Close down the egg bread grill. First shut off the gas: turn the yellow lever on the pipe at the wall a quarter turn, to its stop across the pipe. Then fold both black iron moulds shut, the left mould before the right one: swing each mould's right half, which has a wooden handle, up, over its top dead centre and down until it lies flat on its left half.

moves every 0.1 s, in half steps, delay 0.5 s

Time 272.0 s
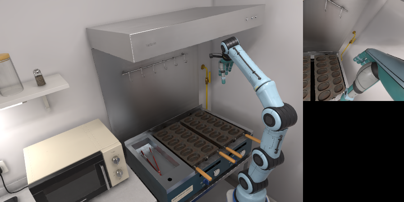C527 R599628558500600500520500598114t518487647i525624648m505625649r485625645l467623622e626635445

hold
R506504513501502506500t500503501i500496501m500496500r500496500l500497501
R517512533506504513500t500507501i500493501m500493500r500493500l500495503
R529524560511506524500t500510501i500490501m500490500r500490500l500493504
R540534584517508533500t500511500i500490500m500489500r500490500l500494503
R548542601519510539500t500511500i500490500m500489500r500489500l501494503
R552544609520510542500t500510500i500490500m500489500r500489500l500495502
R553546612522512543500t500511500i500490500m500489500r500489500l500494502
R551546611522512543500t500511500i500490500m500489500r500489500l500492502
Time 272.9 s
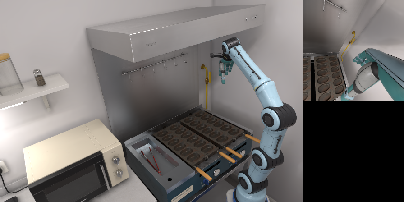C527 R600629561496600501521500598109t518492648i525618650m505620649r485620645l467619624e625635445

R551548611522512543500t500510500i500490500m500489500r500489500l500490501
R551548611522512543500t500510500i500490500m500489500r500489500l500490500
R550548613522512543500t500509500i500495500m500495500r500495500l500490500
R547550613522512543500t500507500i500495500m500495500r500495500l500495500
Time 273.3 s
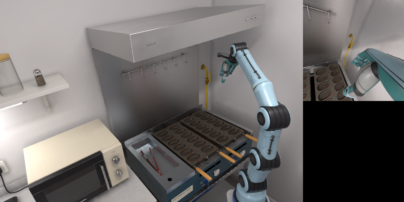C527 R606635578475596511526496597082t518505648i525605650m505606649r485606645l467611628e620635445

R546550615522512543500t500502500i500496500m500497500r500497500l500494500
R544552614521512545500t500499500i500498500m500499500r500497500
R544550614521514545500t500507499i500494499m500498500
R542552614521514545500t500501500i500499500m500499500
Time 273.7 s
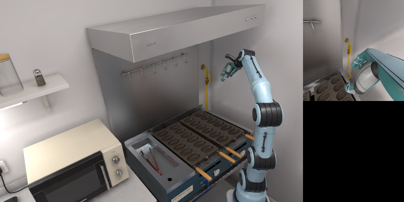C527 R613643597454586523533493594056t518518648i525593650m505592649r485592645l467598630e616635452

R539552615521514545500t500505499i500497499
R538554616522512543500t500498500i500502500
R534554619521512545500
R531554619521512545500
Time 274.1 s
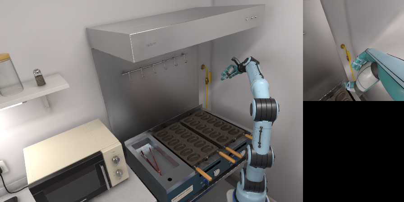C527 R619650616436569534540491591049t518522648i525589650m505589649r485589645l467591630e618635462

R527554619521512545500
R521552620521512545500
R513550614520512542500
R504546606517512540500
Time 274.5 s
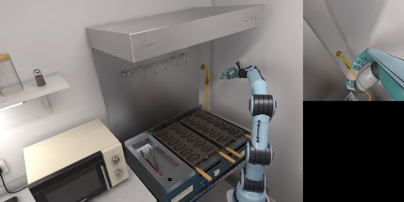C527 R625657635424547545548492588044t518525648i525587649m505588649r485589645l467591630e622637476

R494538588514510533500
R487530570513508528500
R486520546509506518500
R489512527
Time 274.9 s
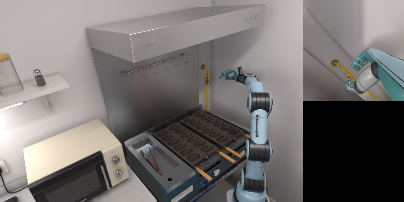C527 R629664655419523553554496584046t518524648i525588649m505588649r485589645l467591630e627643493

hold
hold
hold
hold
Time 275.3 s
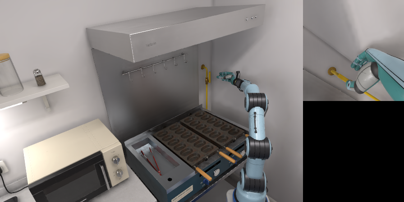C527 R629669669419504558558499581046t518524648i525588649m505588649r485589645l467591630e630650507

R475496512t500501500i500498500m500498500r500498500l500497500
R453496524t500505500i500495500m500494500r500494500l500494500
R435496533t500508500i500491500m500491500r500491500l500491500
R436496534t500511500i500489500m500489500r500489500l500489500
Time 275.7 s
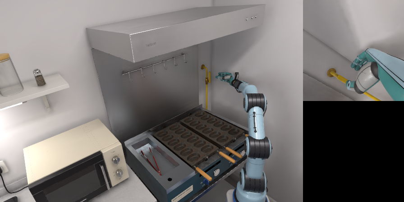C527 R628670671419500559559500581046t518524648i525588649m505588649r485589645l467591630e630652510

R446498531t500510500i500489500m500489500r500489500l500489500
R456498526t500510500i500495500m500495500r500495500l500495500
R468498519t500503500i500495500m500495500r500495500l500495500
R478500514t500503500i500496500m500496500r500496500
R486500510i500498500m500499500r500495500l500496500
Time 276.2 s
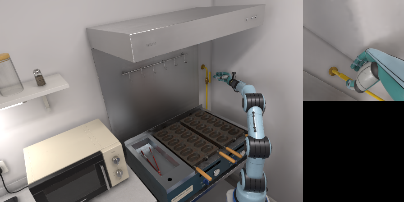C527 R622669674419500559559500581037t518528648i525583649m505583649r485583645l467585630e628653511

R488500507t501510497i500495498m500498499r500496500l501496500
R486498500504500493500t502519493i499490496m500496497r500497499
R483498496510500485500t502517494i499491497r500497499
R477498492518500473500t501511496i500493497m500496498r500496499
